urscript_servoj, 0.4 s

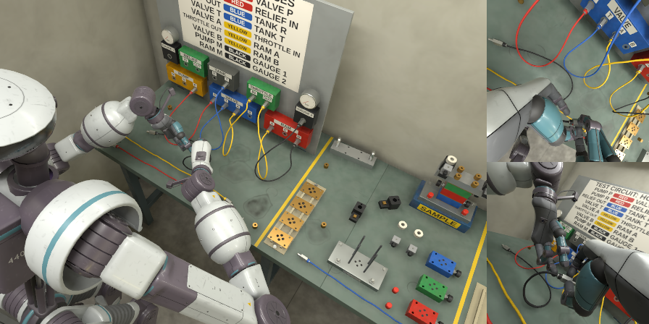R joints 40 51 -50 133 -1 -44 51, 580 -58 925, 47 26 -84, 73 42 54, 1, tips 24 42 133, 27 71 135, 9 55 78. L joints 42 26 -28 120 57 -94 117, 569 -13 941, -16 -90 -40, -39 -32 87, 15, tips 21 -33 153, 23 -83 155, 8 -54 93. Torso joints 501. Base. Camera -68 -651 2067, 50 32 -80, 56 -83 2
servoj([0.6908, 0.8844, -0.8786, 2.3143, -0.0210, -0.7667, 0.8967]) # right
rq_move(252) # right
set_thumb([0.024, 0.042, 0.133]) # right
set_index([0.027, 0.071, 0.135]) # right
set_middle([0.009, 0.055, 0.078]) # right
servoj([0.7243, 0.4524, -0.4809, 2.0892, 0.9975, -1.6447, 2.0393]) # left
rq_move(222) # left
set_thumb([0.021, -0.033, 0.153]) # left
set_index([0.023, -0.083, 0.155]) # left
set_middle([0.008, -0.054, 0.093]) # left
set_torso([0.501])
set_base([0.000, 0.000, 0.0000])

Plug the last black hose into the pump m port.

servoj([0.6902, 0.8845, -0.8779, 2.3141, -0.0212, -0.7663, 0.8978]) # right
rq_move(255) # right
set_thumb([0.025, 0.051, 0.128]) # right
set_index([0.028, 0.061, 0.130]) # right
servoj([0.6943, 0.4522, -0.4675, 2.0849, 1.0002, -1.5791, 1.9806]) # left
rq_move(223) # left
set_base([0.000, 0.000, -0.0001])
